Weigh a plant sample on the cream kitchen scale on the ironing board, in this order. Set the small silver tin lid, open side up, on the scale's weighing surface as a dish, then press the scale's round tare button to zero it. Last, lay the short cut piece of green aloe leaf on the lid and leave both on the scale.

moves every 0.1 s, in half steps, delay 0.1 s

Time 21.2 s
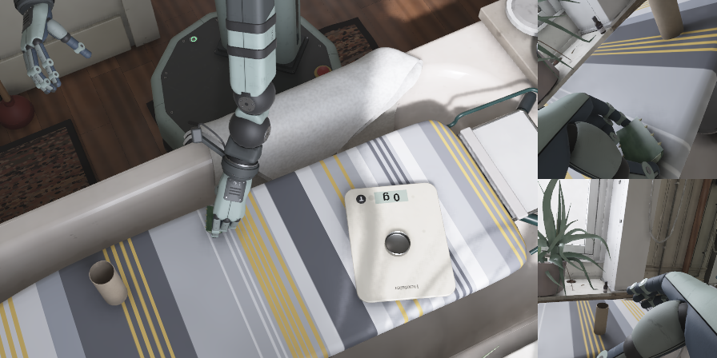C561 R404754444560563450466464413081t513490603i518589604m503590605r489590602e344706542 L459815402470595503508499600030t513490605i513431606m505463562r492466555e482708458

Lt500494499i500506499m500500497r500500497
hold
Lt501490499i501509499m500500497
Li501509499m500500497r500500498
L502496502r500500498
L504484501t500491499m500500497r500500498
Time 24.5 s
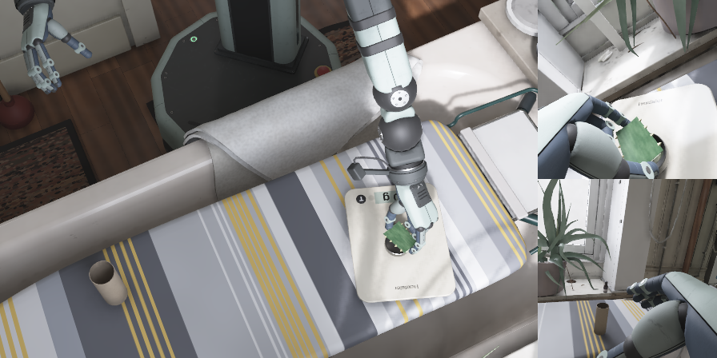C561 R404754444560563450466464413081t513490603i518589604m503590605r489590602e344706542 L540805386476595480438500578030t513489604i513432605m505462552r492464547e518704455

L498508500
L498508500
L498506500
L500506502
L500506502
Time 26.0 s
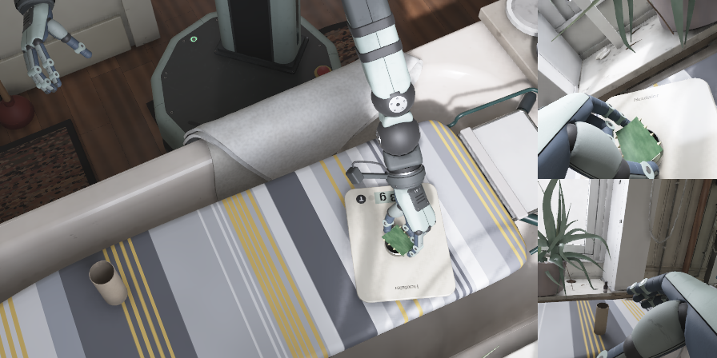C561 R404754444560563450466464413081t513490603i518589604m503590605r489590602e344706542 L540808386476595481438500578030t513489604i513432605m505462552r492464547e519706454

Lt500501500i500499500
L500498502498500500500
Lt500501500i500499500
L500496502t500501500
L500484502t500502500i500498500
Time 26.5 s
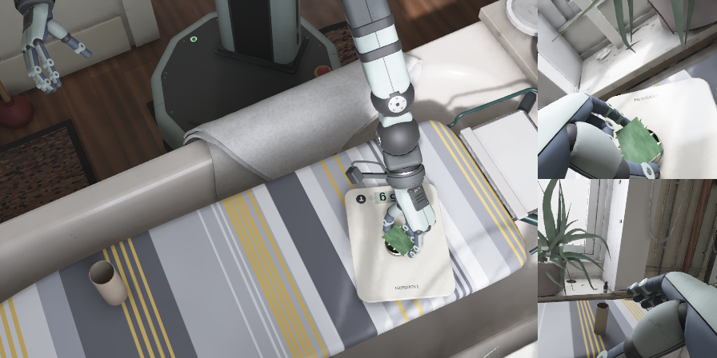C561 R404754444560563450466464413081t513490603i518589604m503590605r489590602e344706542 L540808386476595480438500578032t513491604i513430605m505462552r492464547e518706454

L500470502t500506500i500494500m500500502r500500501
L503450503t500509500i500492500m500501505r500501504
L506434507t500511500i500490500
L511420512m500500505r500501505
L516416515i500496500m500500505r500501504
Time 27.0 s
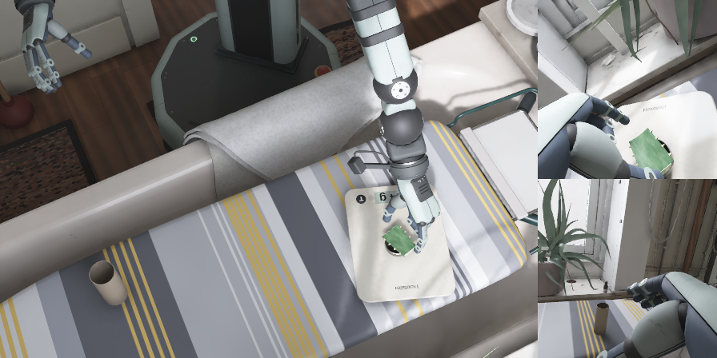C561 R404754444560563450466464413081t513490603i518589604m503590605r489590602e344706542 L541796387476595480438501578047t513501605i512420605m505463557r492465551e518696460

L518420517m500500505r500501504
L518432515
L513450512
L508466508
hold
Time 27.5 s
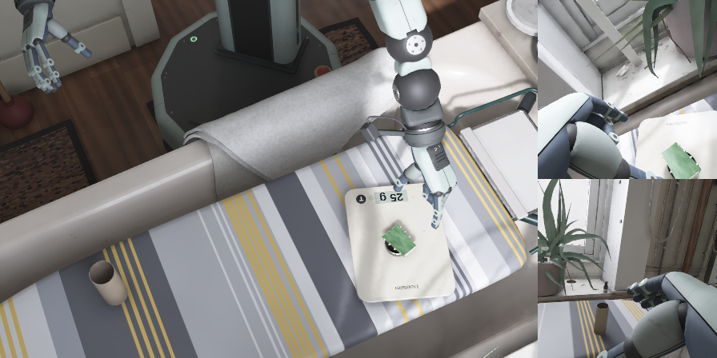C561 R404754444560563450466464413081t513490603i518589604m503590605r489590602e344706542 L545779390476595480438501578051t513504604i512418605m505463562r492466555e519687469

L500494502
hold
hold
hold
hold
hold
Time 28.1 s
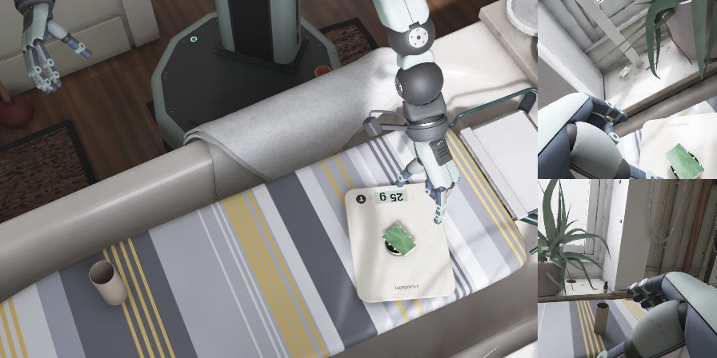C561 R404754444560563450466464413081t513490603i518589604m503590605r489590602e344706542 L545778390476595480438500578051t513504604i512418605m505463562r492466555e519687469

hold
hold
hold
hold
hold
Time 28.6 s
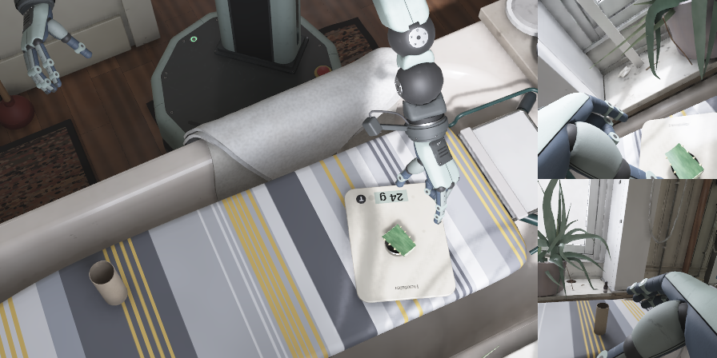C561 R404754444560563450466464413081t513490603i518589604m503590605r489590602e344706542 L545778390476595480438500578051t513504604i512418605m505463562r492466555e519687469

hold
hold
hold
hold
hold
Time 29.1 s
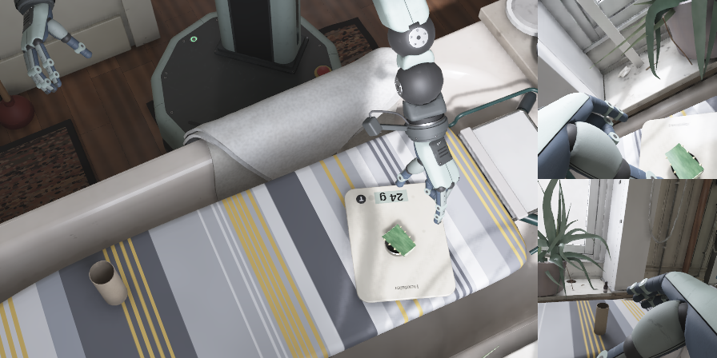C561 R404754444560563450466464413081t513490603i518589604m503590605r489590602e344706542 L545778390476595480438500578051t513504604i512418605m505463562r492466555e519687469

done
